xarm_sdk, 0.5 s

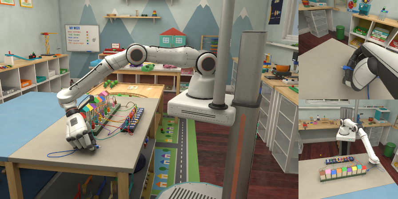R 451 428 763, -38 -26 -89, -56 83 0, 0, tips 25 51 153, 26 80 156, 9 61 97, -14 57 86, -30 57 78. Base. Camera -274 1303 1338, 43 -86 -28, -89 -45 2
arm.set_servo_cartesian([450.6, 427.6, 763.4, 179.8, -27.6, -145.6])
arm.set_gripper_position(0)
arm.move_thumb(24.7, 51.1, 153.5)
arm.move_index(26.4, 80.1, 156.0)
arm.move_middle(9.0, 61.0, 96.8)
arm.move_ring(-13.6, 57.0, 86.4)
arm.move_little(-29.7, 56.6, 78.0)
base.move(0.0, 0.0, 0.0)

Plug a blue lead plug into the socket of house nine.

arm.set_servo_cartesian([414.9, 443.4, 868.3, 179.2, -21.0, -150.2])
arm.move_thumb(25.8, 58.2, 150.7)
arm.move_index(27.4, 73.3, 152.2)
arm.move_middle(9.0, 62.1, 90.2)
arm.move_ring(-14.7, 58.7, 80.1)
arm.move_little(-30.4, 58.8, 72.2)
base.move(-0.1, -0.1, 0.0)
